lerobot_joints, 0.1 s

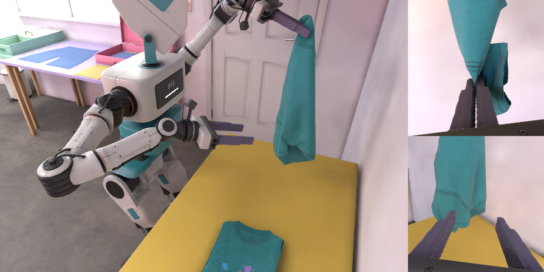R joints 72 76 -68 139 -135 29 47, 484 -119 305, 73 64 -24, 66 -75 1, 70. L joints 141 22 -97 84 -102 70 -118, 601 64 594, 92 -10 -37, 10 99 -1, 4. Torso joints 313. Base. Camera 707 -893 811, -36 76 -54, 91 42 -1
{"right_j1.pos": 72.3, "right_j2.pos": 76.4, "right_j3.pos": -68.2, "right_j4.pos": 139.4, "right_j5.pos": -135.1, "right_j6.pos": 29.0, "right_j7.pos": 47.0, "right_grip.pos": 55, "left_j1.pos": 141.4, "left_j2.pos": 22.5, "left_j3.pos": -96.8, "left_j4.pos": 83.7, "left_j5.pos": -101.8, "left_j6.pos": 70.3, "left_j7.pos": -118.5, "left_grip.pos": 3, "t1.pos": 312.6, "forward.pos": 0.0, "left.pos": 0.0, "turn_left.pos": 0.0}

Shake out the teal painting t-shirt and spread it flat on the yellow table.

{"right_j1.pos": 72.2, "right_j2.pos": 76.4, "right_j3.pos": -68.2, "right_j4.pos": 139.4, "right_j5.pos": -135.2, "right_j6.pos": 29.0, "right_j7.pos": 47.1, "right_grip.pos": 55, "left_j1.pos": 141.6, "left_j2.pos": 21.9, "left_j3.pos": -96.6, "left_j4.pos": 83.2, "left_j5.pos": -101.4, "left_j6.pos": 71.6, "left_j7.pos": -115.3, "left_grip.pos": 5, "t1.pos": 312.6, "forward.pos": 0.1, "left.pos": 0.0, "turn_left.pos": 0.0}
